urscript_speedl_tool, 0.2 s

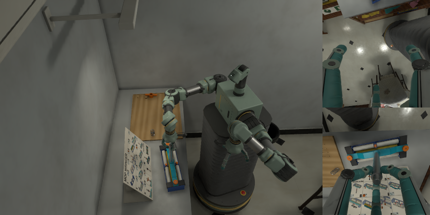R -17 1361 1001, 0 100 0, -52 0 -85, 20, tips 0 -17 146, 16 11 146, -16 9 146. L 312 1220 812, 0 100 0, -30 0 95, 142, tips 0 82 147, 71 -41 147, -71 -41 147. Base. Camera 1624, -4 71 71, 100 6 0

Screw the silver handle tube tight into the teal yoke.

speedl(in_tool([-0.003, -0.001, -0.001, 0.00, -0.01, -0.31]), a=5) # right
rq_move(246) # right
set_thumb([0.000, -0.021, 0.012]) # right
set_index([0.030, 0.022, 0.018]) # right
set_middle([-0.032, 0.020, 0.016]) # right
speedl(in_tool([0.000, 0.000, 0.000, 0.00, 0.00, 0.00]), a=5) # left
rq_move(0) # left
set_thumb([0.000, 0.000, 0.000]) # left
set_index([0.000, 0.000, 0.000]) # left
set_middle([0.000, 0.000, 0.000]) # left
set_base([0.000, 0.000, 0.00])
